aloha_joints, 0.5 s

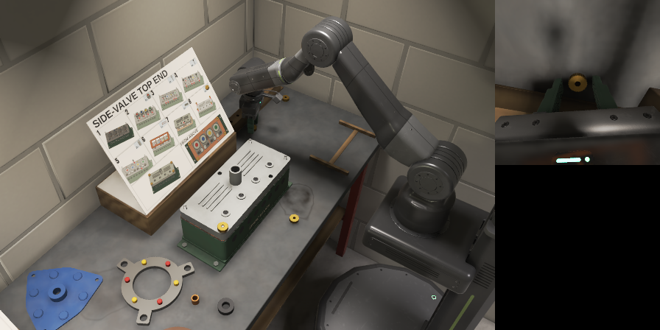R joints 2 62 61 0 57 -20, 689 -87 23, 0 -1 -100, -31 95 0, 44. Torso joints 463. Base. Camera -27 996 1149, 39 -58 -71, -82 -57 0
[0.032, 1.087, 1.069, -0.007, 0.988, -0.347, 0.40, 0.463, 0.000, 0.000, 0.000]

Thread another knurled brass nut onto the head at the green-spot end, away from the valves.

[0.033, 1.095, 1.074, 0.000, 0.967, -0.351, 0.03, 0.463, 0.000, 0.000, 0.000]
